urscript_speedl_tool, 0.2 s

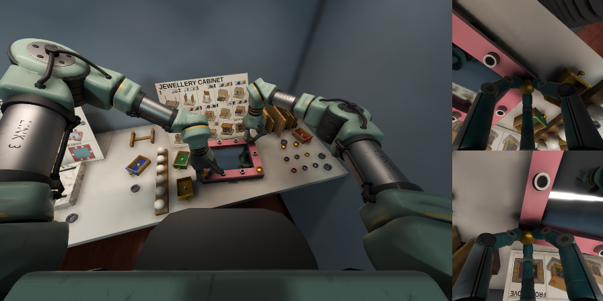R 119 522 512, 1 100 0, -98 1 19, 19, tips 0 -19 146, 15 8 146, -14 9 146. L -85 522 313, 1 100 0, -22 0 -97, 20, tips 0 17 146, 17 -8 146, -16 -10 146. Base. Head 0 50. Camera 1379, 0 77 64, 100 0 0

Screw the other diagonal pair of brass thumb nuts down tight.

speedl(in_tool([-0.002, 0.001, 0.000, 0.00, -0.02, 2.05]), a=5) # right
rq_move(247) # right
set_thumb([0.000, 0.000, 0.000]) # right
set_index([0.000, 0.000, 0.000]) # right
set_middle([0.000, 0.000, 0.000]) # right
speedl(in_tool([0.002, 0.001, 0.002, 0.02, 0.00, 1.81]), a=5) # left
rq_move(246) # left
set_thumb([0.000, 0.000, 0.000]) # left
set_index([0.000, 0.000, 0.000]) # left
set_middle([0.000, 0.000, 0.000]) # left
set_base([0.000, 0.000, 0.00])
set_head([0.00, 0.00])
